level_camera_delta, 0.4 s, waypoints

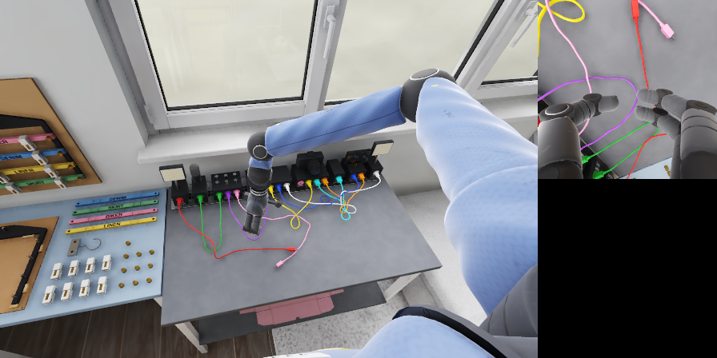R -15 864 536, -4 100 -9, -30 -9 -95, 24, tips 0 -24 159, 15 23 160, -15 23 160. Base. Head -16 49. Camera 961, 3 75 66, 100 -4 0

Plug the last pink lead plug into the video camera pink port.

R552516437505438499501t500500500i500501500m500500501 B500500500
